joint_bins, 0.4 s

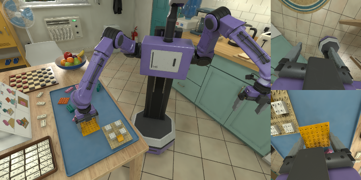R joints 128 7 -15 81 25 -54 -50, 563 -384 66, 1 0 -100, 68 -73 0, 89. L joints 156 -12 -36 106 46 -73 -23, 443 407 240, 0 0 -100, 0 -100 0, 94. Torso joints 663. Base. Camera 1012 -56 720, -78 -12 -62, -18 98 3

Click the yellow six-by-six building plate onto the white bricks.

142 91 151 156 137 141 158 209 128 128 128 128 128 128 128 255 128 128 128 128
